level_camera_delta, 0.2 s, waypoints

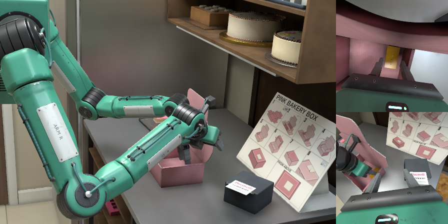R 161 593 1364, 39 64 67, 87 -1 -49, 66. L 97 722 1511, 20 98 7, 34 0 -94, 48. Base. Camera 794, 2 34 94, 100 -5 0

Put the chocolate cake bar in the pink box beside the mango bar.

R500500500500500500500 L486461510500501500509 B500500500
